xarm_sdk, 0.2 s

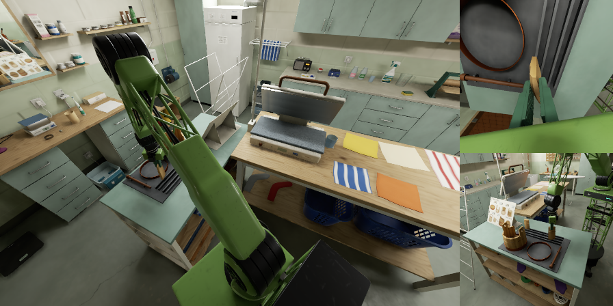R 826 21 152, 0 0 -100, -67 -74 0, 12. Base. Camera 2 141 952, 54 -47 -70, -66 -75 0
arm.set_servo_cartesian([825.6, 20.8, 151.7, -179.7, 0.1, -42.1])
arm.set_gripper_position(99)
base.move(0.0, 0.0, 0.0)

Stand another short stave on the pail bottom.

arm.set_servo_cartesian([842.5, -6.4, 155.7, -179.8, -0.1, -24.1])
arm.set_gripper_position(67)
base.move(-0.3, 0.0, 0.0)
